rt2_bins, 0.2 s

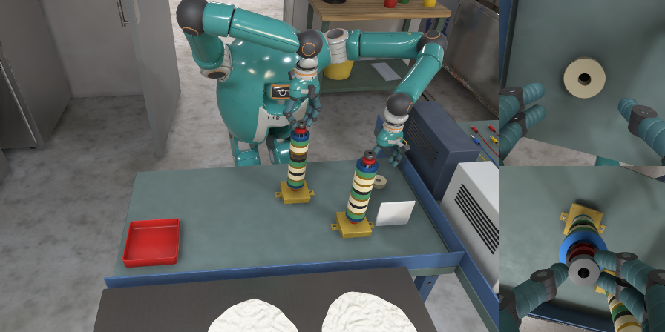R 413 -74 296, 0 0 -100, -10 100 0, 24, tips 0 -21 145, 12 20 147, -12 20 147. L 460 229 84, 0 0 -100, 1 -100 0, 68, tips 0 43 145, 12 -42 147, -12 -42 147. Base. Camera 1254 -534 913, -73 26 -64, 34 94 -1

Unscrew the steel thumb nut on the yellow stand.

0 128 128 128 128 128 165 237 128 132 127 128 127 127 128 127 127 128 128 128 128 128 128 118 128 128 128 128 128 128 128 128 128 128 128 128
